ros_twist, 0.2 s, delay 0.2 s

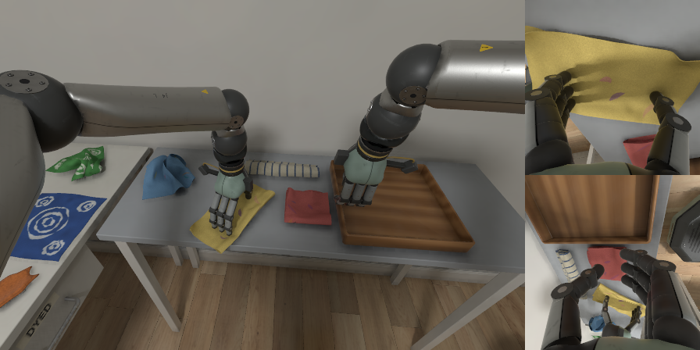R 582 -152 134, 26 5 -96, -97 1 -26, 24, tips 0 -22 145, 23 20 147, 0 20 147, -23 20 147. L 599 122 18, 0 1 -100, 92 -40 0, 115, tips 0 67 145, 23 -66 147, 0 -66 147, -23 -66 146. Base. Camera 139 7 550, 75 7 -65, 9 -100 0

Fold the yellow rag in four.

right_twist: {linear: {x: 0.000, y: 0.000, z: 0.000}, angular: {x: 0.00, y: 0.00, z: 0.00}}
right_gripper: {position: 0.024}
right_thumb: {thumb_x: 0.000, thumb_y: 0.000, thumb_z: 0.000}
right_index: {index_x: 0.000, index_y: 0.000, index_z: 0.000}
right_middle: {middle_x: 0.000, middle_y: 0.000, middle_z: 0.000}
right_ring: {ring_x: 0.000, ring_y: 0.000, ring_z: 0.000}
left_twist: {linear: {x: -0.015, y: -0.053, z: 0.000}, angular: {x: 0.00, y: -0.01, z: 0.53}}
left_gripper: {position: 0.115}
left_thumb: {thumb_x: 0.000, thumb_y: 0.000, thumb_z: 0.000}
left_index: {index_x: 0.000, index_y: 0.000, index_z: 0.000}
left_middle: {middle_x: 0.000, middle_y: 0.000, middle_z: 0.000}
left_ring: {ring_x: 0.000, ring_y: 0.000, ring_z: 0.000}
cmd_vel: {linear: {x: 0.000, y: 0.000}, angular: {z: 0.00}}
